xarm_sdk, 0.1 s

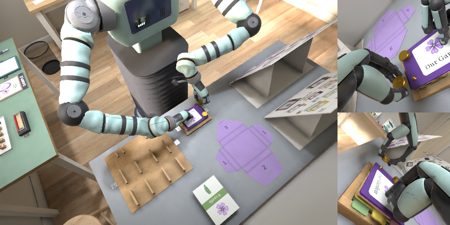R 386 -54 32, 4 42 -91, 8 90 42, 0, tips 18 37 68, 14 43 105, 5 37 63. L 352 47 51, 0 0 -100, -98 -21 0, 18, tips 14 -23 104, 20 -54 106, 5 -53 105. Base. Camera 714 -304 819, -45 22 -86, 57 82 -9
right.set_servo_cartesian([385.9, -54.3, 32.1, 154.9, 0.1, 175.0])
right.set_gripper_position(0)
right.move_thumb(17.9, 37.2, 67.6)
right.move_index(14.2, 42.8, 105.3)
right.move_middle(5.2, 36.5, 62.5)
left.set_servo_cartesian([352.4, 46.5, 51.1, -179.8, -0.1, -78.0])
left.set_gripper_position(193)
left.move_thumb(13.7, -22.5, 104.4)
left.move_index(20.1, -53.6, 105.5)
left.move_middle(5.4, -53.2, 105.1)
base.move(0.0, 0.0, 0.0)

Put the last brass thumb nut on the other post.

right.set_servo_cartesian([385.5, -54.4, 29.9, 155.1, 0.1, 175.0])
right.move_thumb(18.2, 37.8, 67.7)
right.move_index(14.0, 45.8, 105.3)
right.move_middle(5.3, 36.3, 62.8)
left.set_servo_cartesian([352.9, 47.7, 50.8, -179.8, -0.1, -78.0])
left.set_gripper_position(33)
left.move_thumb(14.4, -30.3, 102.6)
left.move_index(19.9, -49.4, 104.6)
left.move_middle(5.2, -49.1, 103.6)
base.move(-0.1, -0.1, 0.0)
